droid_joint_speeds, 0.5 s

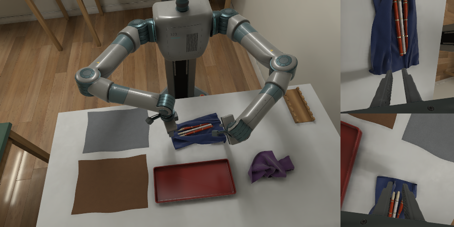R joints 102 34 -101 107 -82 82 -30, 581 -138 950, 0 2 -100, -98 -21 0, 24. L joints 98 22 -107 75 123 -98 -29, 592 134 940, -48 0 -88, -86 -19 47, 24. Torso joints 663. Base. Camera 1057 -133 1934, -51 1 -86, 11 99 -6

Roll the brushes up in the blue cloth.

[0.00, 0.01, -0.01, -0.05, -0.01, 0.01, -0.06, 0.81, 0.13, 0.10, -0.04, 0.31, -0.26, 0.32, 0.15, 0.81, 0.001, 0.000, 0.000, 0.000]
